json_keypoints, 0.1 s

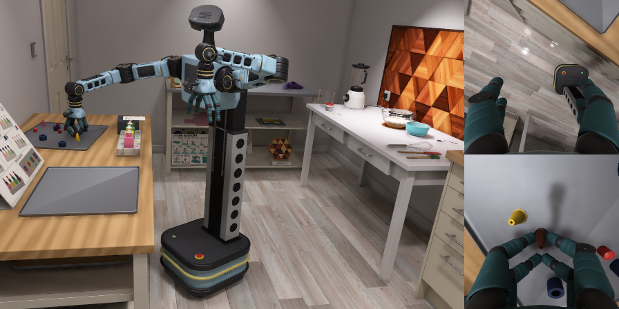R 567 -363 863, 0 0 -100, 58 -82 0, 13, tips 18 -15 130, 19 14 130, -19 7 127, -19 -7 127. L 389 419 1123, 0 0 -100, 0 -100 0, 112, tips 19 66 131, 19 -66 131, -19 -66 131, -19 66 131. Base. Camera 1268 1558 1482, -64 -70 -33, -75 65 7
{"right": {"points": [567.8, -363.0, 983.1, 557.8, -350.1, 863.0, 576.7, -376.7, 863.1], "thumb": [18.1, -14.6, 130.0], "index": [18.6, 14.2, 130.0], "middle": [-18.6, 6.9, 127.2], "ring": [-18.6, -6.6, 127.1]}, "left": {"points": [388.8, 419.3, 1243.3, 388.6, 353.4, 1123.3, 388.5, 485.1, 1123.2], "thumb": [18.6, 66.1, 131.1], "index": [18.6, -66.1, 131.0], "middle": [-18.6, -66.1, 131.0], "ring": [-18.6, 66.1, 131.0]}, "base": [0.0, 0.0, 0.000]}

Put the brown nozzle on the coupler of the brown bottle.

{"right": {"points": [552.5, -353.3, 1025.4, 545.7, -345.3, 905.4, 558.8, -360.5, 905.4], "thumb": [18.1, -7.6, 127.6], "index": [18.6, 2.9, 125.6], "middle": [-18.6, 4.5, 126.4], "ring": [-18.6, -3.6, 125.6]}, "left": {"points": [388.5, 419.3, 1243.4, 388.4, 353.4, 1123.4, 388.3, 485.1, 1123.4]}, "base": [0.1, -0.3, 0.000]}
